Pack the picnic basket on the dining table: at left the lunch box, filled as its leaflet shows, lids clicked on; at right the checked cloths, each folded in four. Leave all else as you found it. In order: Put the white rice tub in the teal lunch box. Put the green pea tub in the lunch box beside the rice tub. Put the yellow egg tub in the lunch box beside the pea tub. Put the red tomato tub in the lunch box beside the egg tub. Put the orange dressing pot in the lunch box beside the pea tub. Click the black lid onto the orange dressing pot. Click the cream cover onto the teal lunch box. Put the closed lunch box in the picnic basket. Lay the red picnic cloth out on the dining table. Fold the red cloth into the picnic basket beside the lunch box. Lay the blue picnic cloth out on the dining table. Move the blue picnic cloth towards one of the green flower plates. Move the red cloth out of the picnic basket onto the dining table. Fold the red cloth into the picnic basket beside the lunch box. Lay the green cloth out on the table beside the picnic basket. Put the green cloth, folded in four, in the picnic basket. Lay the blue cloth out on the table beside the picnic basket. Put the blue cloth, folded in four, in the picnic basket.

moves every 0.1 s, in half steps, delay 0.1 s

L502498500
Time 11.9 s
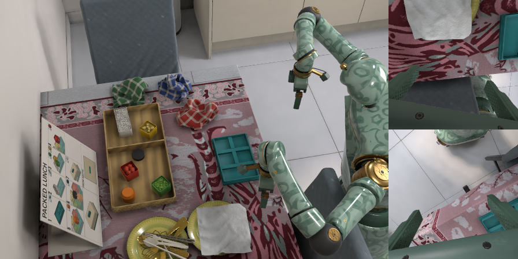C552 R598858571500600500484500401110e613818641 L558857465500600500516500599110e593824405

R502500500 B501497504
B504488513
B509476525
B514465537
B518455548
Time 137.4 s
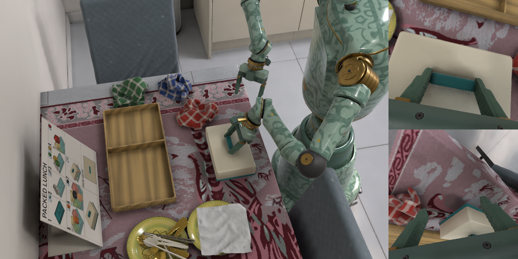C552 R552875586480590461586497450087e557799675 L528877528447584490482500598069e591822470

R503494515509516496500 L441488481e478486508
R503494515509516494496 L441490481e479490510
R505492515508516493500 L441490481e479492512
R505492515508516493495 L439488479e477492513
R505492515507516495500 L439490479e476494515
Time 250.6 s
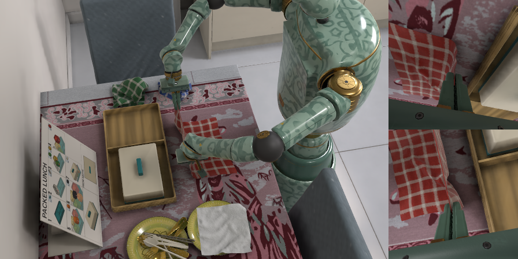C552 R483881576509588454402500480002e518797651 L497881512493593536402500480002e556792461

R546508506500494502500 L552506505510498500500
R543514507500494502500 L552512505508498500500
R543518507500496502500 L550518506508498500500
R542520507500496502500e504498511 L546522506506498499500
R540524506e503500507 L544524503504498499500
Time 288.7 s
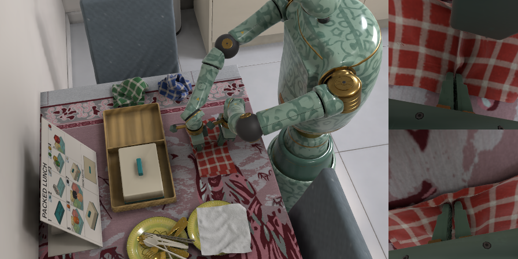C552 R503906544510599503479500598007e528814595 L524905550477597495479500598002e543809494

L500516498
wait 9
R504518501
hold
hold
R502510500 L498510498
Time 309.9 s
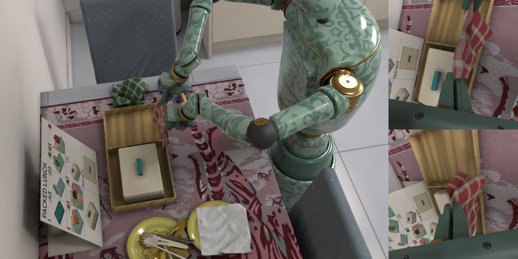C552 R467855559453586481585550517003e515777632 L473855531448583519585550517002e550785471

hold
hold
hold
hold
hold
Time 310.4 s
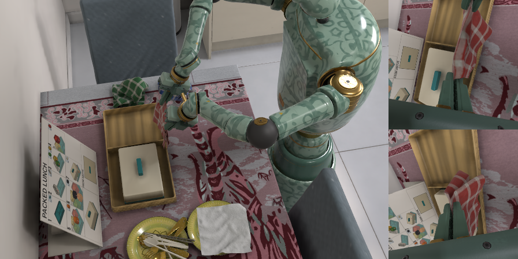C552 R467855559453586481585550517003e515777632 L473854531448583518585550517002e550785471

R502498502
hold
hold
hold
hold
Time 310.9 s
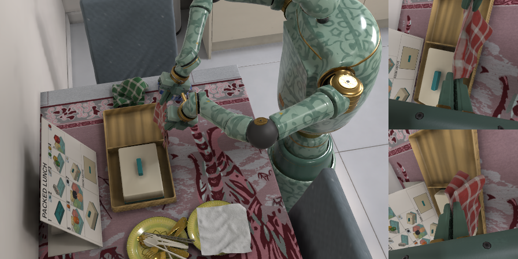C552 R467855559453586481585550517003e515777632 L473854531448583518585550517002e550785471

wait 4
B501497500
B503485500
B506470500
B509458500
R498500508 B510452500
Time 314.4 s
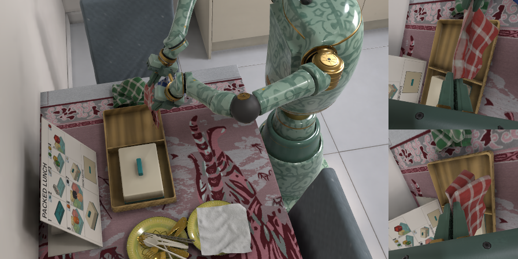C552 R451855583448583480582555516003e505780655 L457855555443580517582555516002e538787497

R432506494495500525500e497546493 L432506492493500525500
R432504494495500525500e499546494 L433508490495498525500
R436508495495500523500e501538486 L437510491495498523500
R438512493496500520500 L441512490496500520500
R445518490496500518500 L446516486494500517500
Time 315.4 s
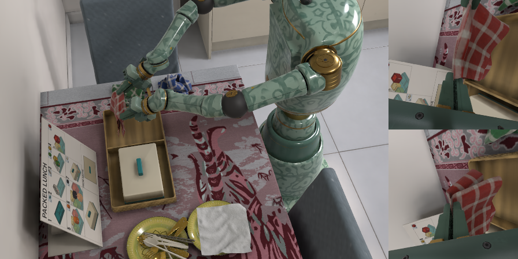C552 R420864579424561476560579512003e507802641 L426864551420559513560579511002e532804517

R478524497 L477524493
R492526500 L489526496499500504500
R506526501500502500500 L505528497500500500500
R516528503500502498500 L516528499501498496500
R525524505501500494500 L526524501501498494500
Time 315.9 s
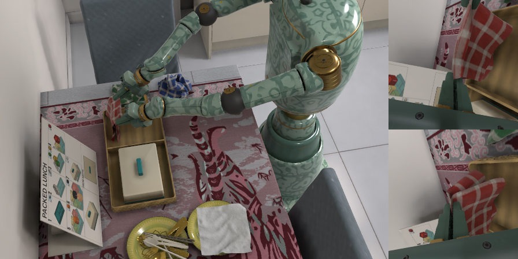C552 R419872578423559476558580511003e510809636 L424872550419557512559580512002e532810524

R531522509502500492500 L532522505499500494500
R533520509502500492500e491490523 L534520505500500492500
R535522509502500492500 L536522506502500490500
R535524509502500490500 L536524506502500490500e505498478
R535528509502500488500 L536528506502498490500
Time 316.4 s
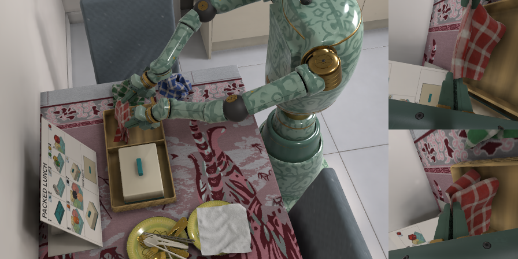C552 R427878580428565476564576512003e508808642 L433878552424563513564575512002e534811516

R533530509504500489500 L535530507502498488500
R535534509504502489500 L533534507502500488500
R533534507502500488500 L532534505501500488500
R531532507502500488500 L534534505502500488500
R529532508502500488500 L532532505502500488500
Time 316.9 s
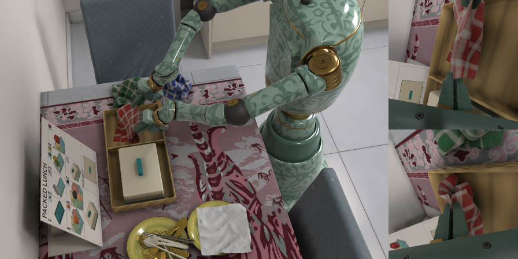C552 R436887582435573478572568514003e509810645 L442887554430570514572568514002e536813514

R527532508502500490500 L528532504502500490500
R523532507502500490500 L523532505502500490500
R519532506502502490500 L520534504502500490500
R518532504502500490500e504508489 L518532504500500490500
R518530504502500490500 L518530502500500490500
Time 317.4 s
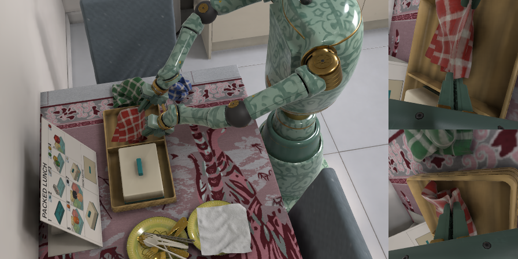C552 R442896583442579479578561515003e510813644 L448896555437576516578561515002e536816515

R514522503502500492500 L514524501502500492500
R512518502501500494500 L510518500501498494500
R505508503 L506510501
hold
hold
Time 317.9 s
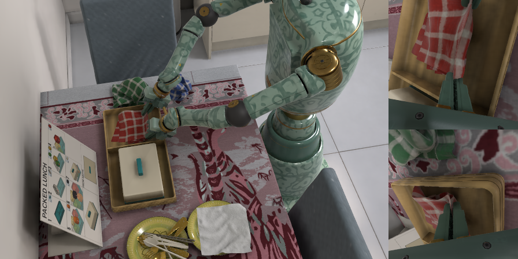C552 R444900584446581480580558516003e511815643 L450900555440579516580558516002e537818517

hold
R512496502501500496500 L512494501501500496500
R522492505501502494500 L522490503501500494500
R525490505504502493500 L526490503502500492500
R525490505504500493500 L528492504500500490500e497480483
R527494508502500490500 L527494506502500490500e497480485
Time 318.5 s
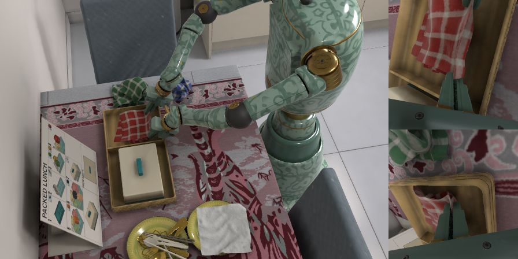C552 R448899584449584481583554516003e509812646 L454899556444581517582554516002e537815513

R527496508502500490500 L525494505502500492500e501486486
R518496504 L518498502501500494500
L508498500
hold
R500500502
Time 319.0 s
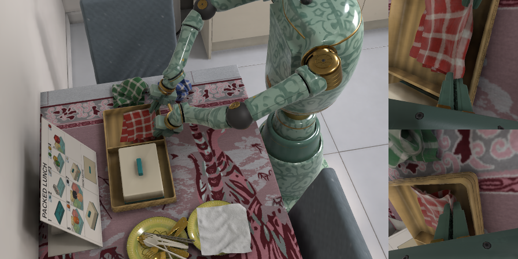C552 R452898585453586482585550517003e508810647 L458898557448583518585550517002e537813511

R500498502 L500496500
R496486499499500504500 L494486499497500503500
R488472498499500506500 L488472498497500505500
R480456498498500510500 L480456496498500510500
R475444495497500514500 L475444495497500514500
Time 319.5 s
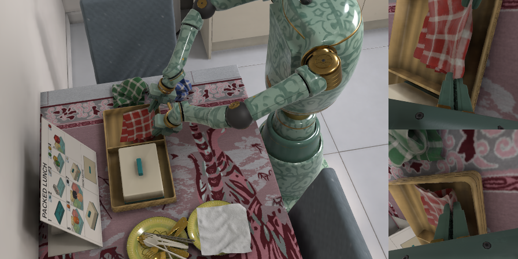C552 R450894585450585482583553516003e508808649 L456894556445582517584552516002e536811509

R471438494497500516500 L471440494497500516500
R468440495497500516500 L469440493497500516500
R465442493496500518500e493472503 L463442492496498518500
R461444492496500518500 L459444491496498518500
R459446491496500518500 L457446489496500518500
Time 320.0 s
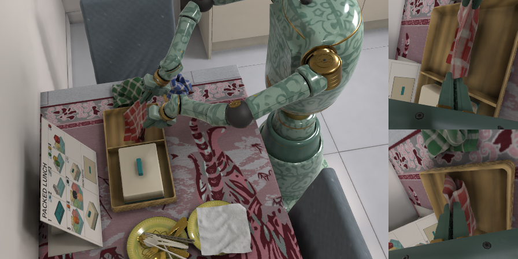C552 R442879583438576479575565515003e506801650 L447879555434573515575565515002e536806507

R457446491496500518500 L457446491496500520500
R455446490496500520500 L457448491494500519500
R457448491496500520500 L459450489494500517500e494486509
R467458493497500516500 L467456493497500514500e494486507
R476468497498500512500 L475468495498500512500e497494505
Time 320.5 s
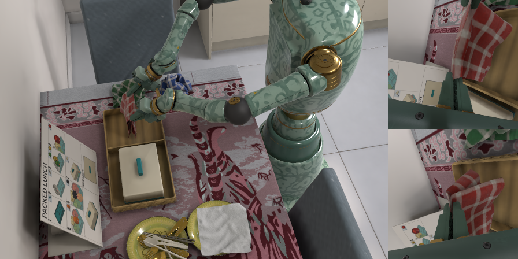C552 R430865581427564476563576513003e505798649 L436865552423563513564576512002e534802509

R488482499 L488484498e499500504
hold
L500498498
hold
hold
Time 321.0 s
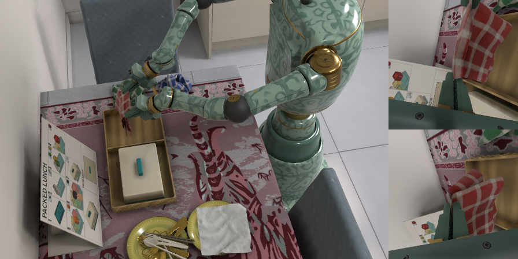C552 R428862580425562476561579512003e505798648 L433862552421560512561578511002e534802509

L502498500
hold
hold
hold
hold
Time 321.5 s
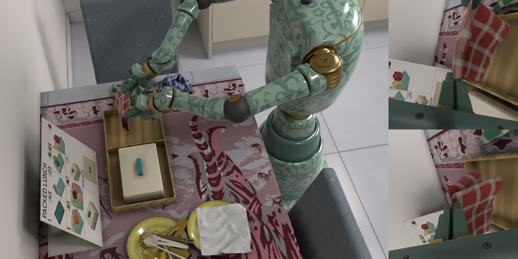C552 R428862580425562476561579512003e505798648 L433862552421560512561578511002e534802509

hold
R502496500
Re495498503 L500496498e497504493
Re491500506 Le497506487
R500498500e490504510 L500498500e495510485
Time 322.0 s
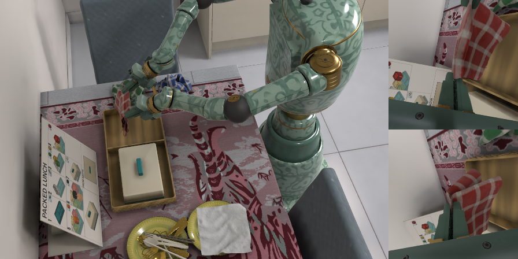C552 R428862580425562476561579512003e505798649 L433862552421560512561578511002e534803508

Re489504512 L500496500e495510483
Re487506512 Le494512480
R502496500e487510514 Le494514480
Re487510514 Le494516480
Re487510514 L500496500e494516480
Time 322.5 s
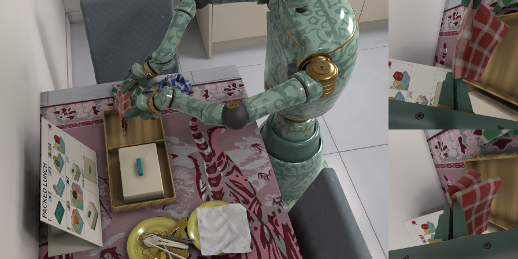C552 R428862580425562476561579512003e501800652 L433862552421560512561578511002e532807503

Re487512512 Le492516482
Re487512512 Le492516482
R502498500e488512510 Le492518482
R502500500e488512510 L502500500e493516484
Re491510506 Le494512489
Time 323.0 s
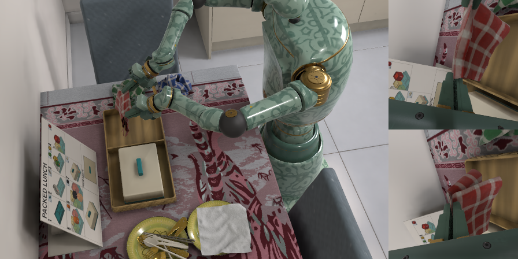C552 R428862580425562476561579512003e498803656 L433862552421560512561578511002e530811498

R500498500e493506505 Le495510493
R502500500e495506503 L500500500
hold
hold
hold
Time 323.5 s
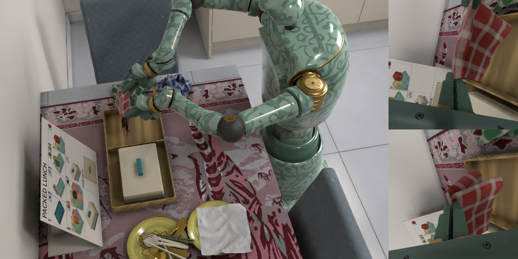C552 R427862580425562476561579512003e497804656 L433862552421560512561578511002e529813497

hold
hold
hold
hold
hold
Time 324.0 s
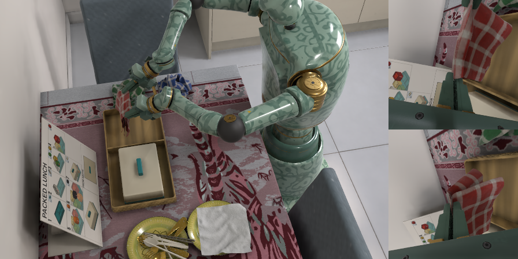C552 R427862580425562476561579512003e497804656 L433862552421560512561578511002e529813497

hold
hold
hold
hold
hold
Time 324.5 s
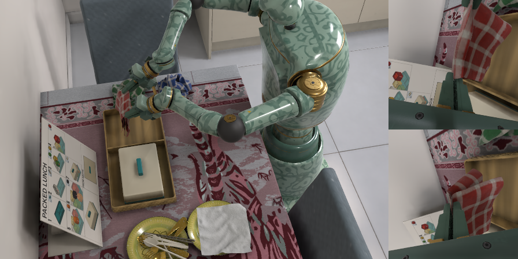C552 R428862580425562476561579512003e497804656 L433862552421560512561578511002e529813497

hold
hold
hold
hold
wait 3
R492498498 L492498498
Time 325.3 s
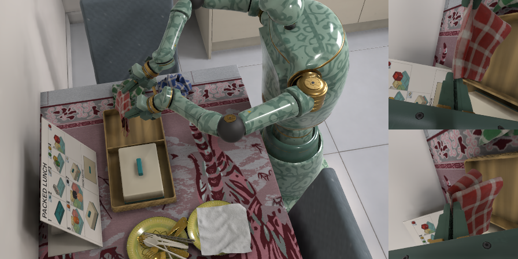C552 R428862580425562476561579512003e497804656 L433862552421560512561578511002e529813497

R482496496 L482496496500498502500
R471496494500498502500 L471496494
R461496492497498503500 L463496490501500504500
R457496491 L459496489
R459496491 L459498489
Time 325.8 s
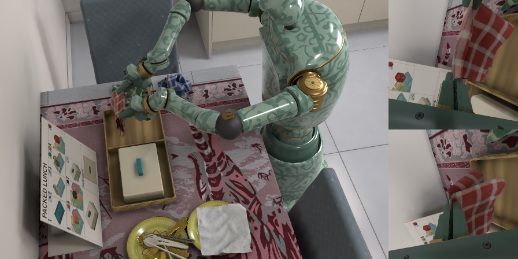C552 R420862579425561475560579512003e496808652 L426862551420559512560579512002e527814502

R459494491497498503500 L457496489500500502500
R459496491 L457496489499500504500
R457496493 L459496489
R459496491499498504500 L459498489499498504500
R467500493 L465502491
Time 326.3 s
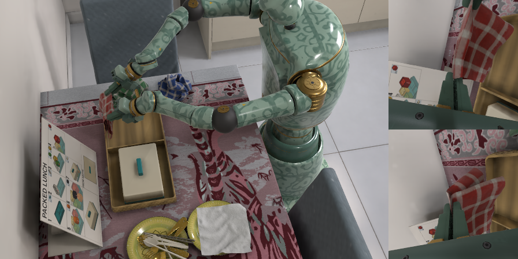C552 R409861576424560473559580512003e497813643 L414861548419557512558580512002e523816512

R474506497 L475506493
R484512499 L487514495
R496518499 L495520497
R502522502 L502522500
R505524503e502506502 L506524501
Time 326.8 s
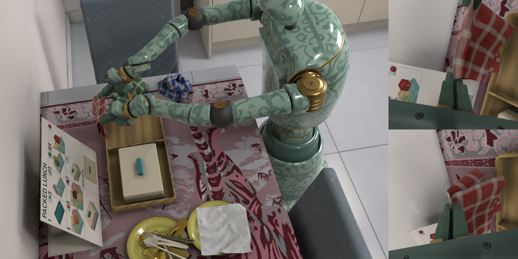C552 R404865575424559473558581512003e498817639 L409865547418556512558581512002e522820517

R514524503 L512524501e502502492
R520522504 L520522502
R527522508 L527520506
R531522509498500498500 L531522507500500498500
R533520507 L533520507
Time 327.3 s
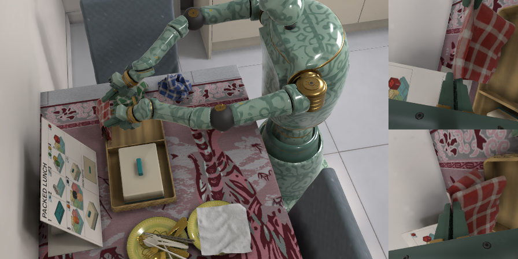C552 R409872576424559472558581512003e497818644 L414871548418556512557581512002e523821512

R535518507500500498500 L535518507500500498500
R539516510503500497500 L539516508501500496500
R543512511501500496500 L543514509501500496500
R545510510501500494500 L547510510501500494500
R547508510501500494500e499484524 L549510510501500494500
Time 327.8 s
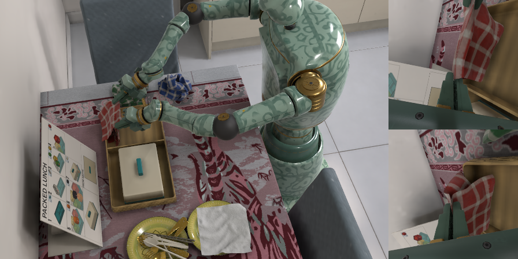C552 R419876579426561472560579512003e497817652 L424876550420559512560579513002e527822504

R549508510501500494500e499482522 L547510510501500494500
R547512512502500492500 L547514510502500492500
R547518510502500490500 L547516510500500490500
R545520510504500491500 L547520510500500490500
R545520510504500491500e500514518 L545522510502500488500
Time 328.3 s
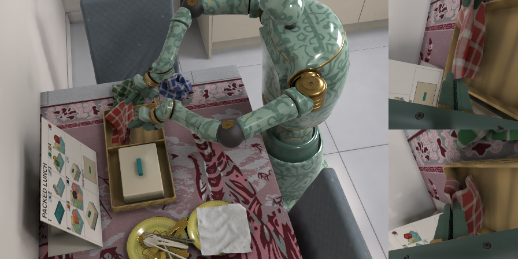C552 R431880581430567473566574513003e497815657 L437880553424564513565575513002e530823498

R543522509502500488500 L541524511502500488500
R539528508502500488500 L539528510502500488500e503498495
R535530507502500488500 L537530508502500488500
R533530507503500486500 L533530507503500486500
R531532507503500486500 L529532506503500486500
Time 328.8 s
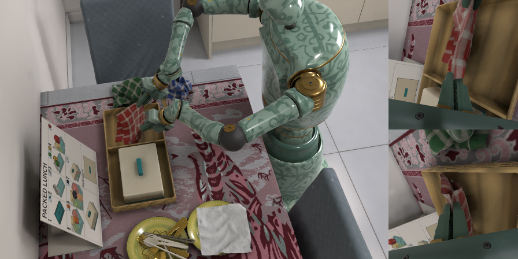C552 R442887583437574475573567515003e497818660 L447887555431571515573567515002e531824496

R525534505503500486500 L525534507503500486500
R522534505502500488500 L522534505503500486500
R518532504502500488500 L520534504503500486500
R516532503503500486500 L516532503502500488500
R514526503502500488500 L512526502502500490500
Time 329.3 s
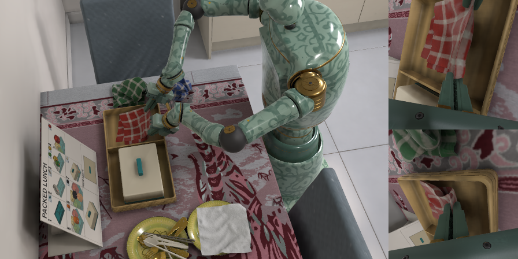C552 R448897584447581477580557516003e497822660 L453897556441579517580557517002e531826497

R510518502502500492500 L510520502502500492500
R506508501
hold
hold
hold
hold
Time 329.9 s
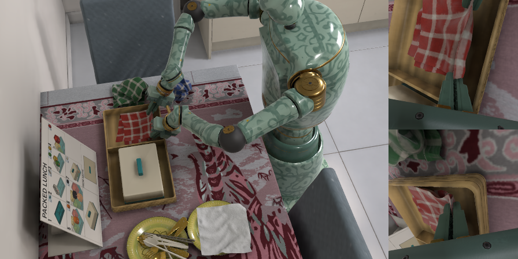C552 R449900585451584478583553517003e497823659 L455900556444581517583553517002e531827497

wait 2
R502500500500500500527 L500498500500500500528
hold
R502498500 L502498500
hold
R503492503 L506492499
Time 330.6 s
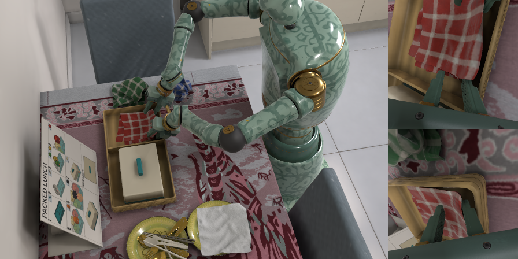C552 R449900585451584478583553517030e498823659 L454900556444581517583553517030e531827497

R507480504e497480505 L511480498
R511472504500500500503 L515472497500500500503
R513470505 L515470497
R513470505 L513470497
R511470504 L513472499
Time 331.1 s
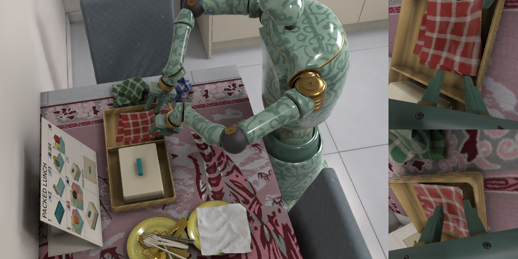C552 R452894586451584478583553517033e497818662 L458894555444581517583554517033e532823493

R509478504 L511478498
hold
R502498500500500500503
L502500500
hold
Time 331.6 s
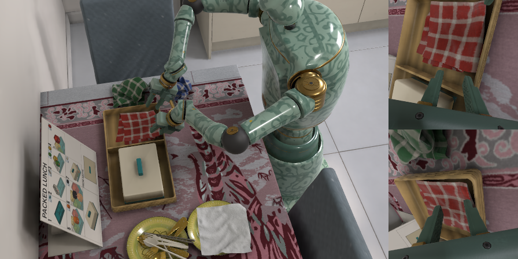C552 R453891586451584478583553517036e497816663 L459891555444581517583553517033e533822492

R502498500
hold
hold
R505492503502496498500 L506492499502502498505
R511484504505492495503 L515484499507502495508
R517476506508488493500 L523474499511504494500
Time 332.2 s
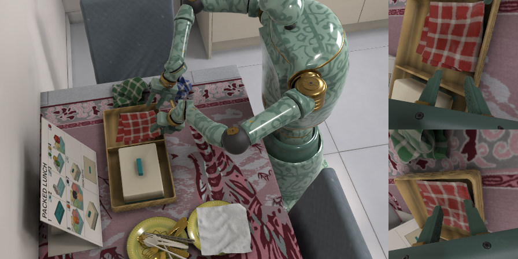C552 R454889587453585478583551520038e497815664 L460889555446582520584552518041e534821490

R521468508510484492500 L528468496514506493503
R526460512513478488500 L536460493517508489500e526468465
R530454513515474485500 L542456495519510486500
R532456513515472485500 L542456495521510486500
R528464512513472486500e505460505 L540458494523508488503
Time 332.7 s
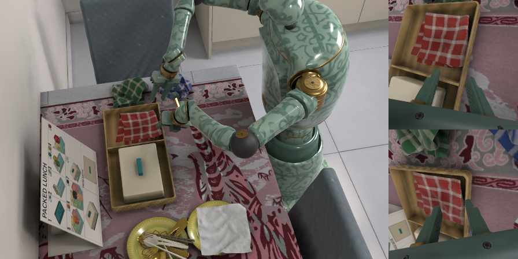C552 R461879590467592480582539542039e498805666 L470879553456582536590540519044e541814481

R524474511511470488500 L538464494520508492500
R521480508511468488500 L534470493520506494500
R517490508510468490500 L530478494520506494500
R515496507508468491500 L528482494519504496500
R512502509506468493500 L526486493519504498500
